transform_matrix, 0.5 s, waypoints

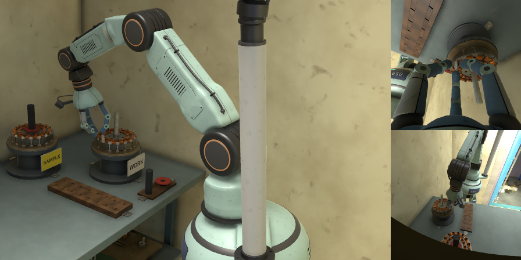R 410 -353 177, -27 -5 -96, -31 -94 13, 19, tips 0 -17 146, 15 9 146, -15 9 146. Base. Camera 6 1157 806, 5 -93 -37, -99 -8 7
matrix: 0.909 -0.315 -0.272 0.410 -0.339 -0.940 -0.046 -0.353 -0.241 0.134 -0.961 0.177; gripper: 0.019; thumb: 0.000 -0.017 0.146; index: 0.015 0.009 0.146; middle: -0.015 0.009 0.146
base: 0.000 0.000 0.000

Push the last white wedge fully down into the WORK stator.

matrix: 0.909 -0.315 -0.272 0.410 -0.339 -0.940 -0.046 -0.353 -0.241 0.134 -0.961 0.158; thumb: 0.000 -0.018 0.146; index: 0.015 0.008 0.146
